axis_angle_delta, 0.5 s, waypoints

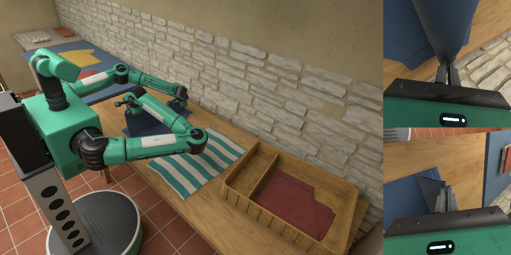R 382 41 184, 0 62 -78, 0 78 62, 4. L 804 49 68, 49 45 -74, 21 76 61, 5. Base. Camera -120 -947 915, 57 55 -62, 72 -70 4

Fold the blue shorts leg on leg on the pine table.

right position: -0.1 7.2 4.5; rotation: -1.00 -0.02 0.01 5.4; gripper: 0.0
left position: 0.0 6.5 5.5; rotation: -1.00 -0.02 -0.01 6.4; gripper: 0.0
base: 0.0 0.0 0.0
